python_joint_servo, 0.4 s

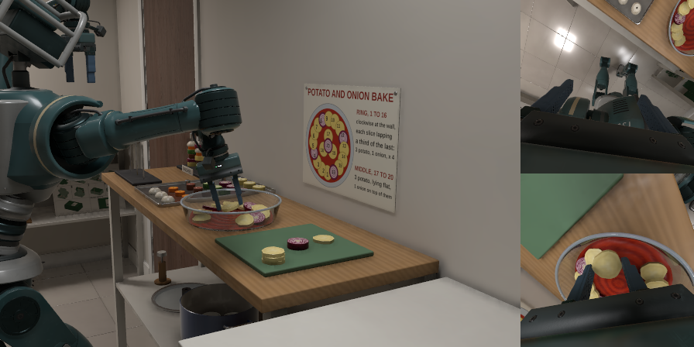R joints 114 58 -118 120 -97 78 12, 433 -271 71, 21 -13 -97, -73 64 -24, 47. L joints 157 39 -100 108 -31 105 -108, 252 142 389, 0 0 -100, 0 -100 0, 110. Torso joints 376. Base. Camera -504 -1318 420, 70 69 -19, 70 -71 0
right.servo_j([1.984, 1.014, -2.055, 2.092, -1.698, 1.362, 0.207])
right.gripper.move(0.047)
left.servo_j([2.736, 0.684, -1.753, 1.877, -0.536, 1.834, -1.886])
left.gripper.move(0.110)
torso.move(0.376)
base.move(0.000, 0.000, 0.000)

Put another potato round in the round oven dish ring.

right.servo_j([1.893, 1.005, -2.085, 2.069, -1.789, 1.286, 0.232])
right.gripper.move(0.062)
